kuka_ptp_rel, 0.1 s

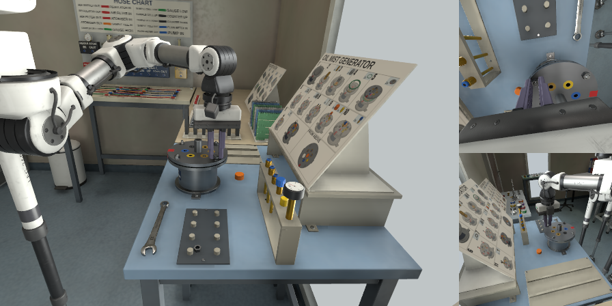R joints -67 110 78 122 67 89 -139, 626 13 969, 1 0 -100, -99 14 -1, 13. Torso joints 575. Camera 485 -579 1237, 26 88 -40, 96 -26 5

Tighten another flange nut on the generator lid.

GRIP(0.0)
